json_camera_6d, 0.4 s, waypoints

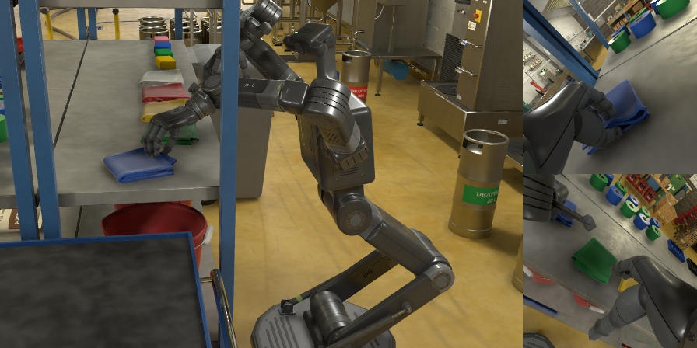R -93 -261 1821, -4 92 39, -98 4 -18, 96, tips 15 -12 123, 21 106 124, 4 106 125, -13 107 122, -28 104 102. L -266 -56 1626, -33 92 22, 83 16 54, 18, tips 15 -29 125, 21 -62 125, 4 -62 125, -12 -62 122, -28 -64 109. Camera 1675, 3 -92 -39
{"right": {"position": [-0.093, -0.261, 1.821], "rotation": [0.179, 0.389, -0.904, -0.983, 0.036, -0.179], "gripper": 0.096, "thumb": [0.015, -0.012, 0.123], "index": [0.021, 0.106, 0.124], "middle": [0.004, 0.106, 0.125], "ring": [-0.013, 0.107, 0.122], "little": [-0.028, 0.104, 0.102]}, "left": {"position": [-0.266, -0.056, 1.626], "rotation": [-0.460, -0.363, 0.811, 0.825, 0.163, 0.541], "gripper": 0.018, "thumb": [0.015, -0.029, 0.125], "index": [0.021, -0.062, 0.125], "middle": [0.004, -0.062, 0.125], "ring": [-0.012, -0.062, 0.122], "little": [-0.028, -0.064, 0.109]}}

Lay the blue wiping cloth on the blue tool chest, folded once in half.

{"right": {"position": [-0.093, -0.261, 1.821], "rotation": [0.179, 0.389, -0.904, -0.983, 0.035, -0.179], "gripper": 0.096, "thumb": [0.015, -0.012, 0.123], "index": [0.021, 0.106, 0.124], "middle": [0.004, 0.106, 0.125], "ring": [-0.013, 0.107, 0.122], "little": [-0.028, 0.104, 0.102]}, "left": {"position": [-0.270, -0.055, 1.624], "rotation": [-0.460, -0.362, 0.811, 0.844, 0.107, 0.526], "gripper": 0.000, "thumb": [0.015, -0.038, 0.125], "index": [0.021, -0.054, 0.125], "middle": [0.004, -0.054, 0.125], "ring": [-0.012, -0.054, 0.122], "little": [-0.027, -0.055, 0.109]}}
